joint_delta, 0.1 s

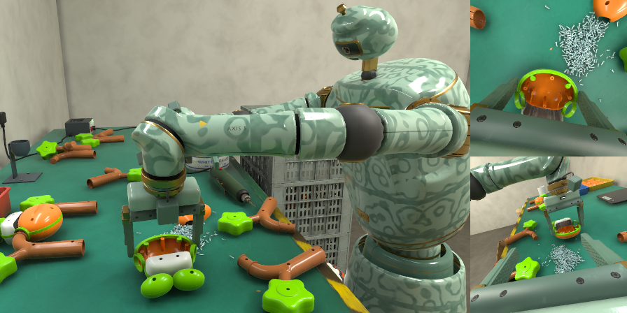R joints 98 15 -69 67 -67 56 -75, 675 101 137, 1 96 -27, 100 -2 -1, 110. L joints 120 29 -103 43 145 -101 140, 738 276 48, 3 -24 -97, -99 -11 0, 103. Torso joints 98. Camera 749 873 363, -22 -94 -26, -97 22 0

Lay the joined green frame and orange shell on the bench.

R499499500499500500499501 L494500501501494508496490
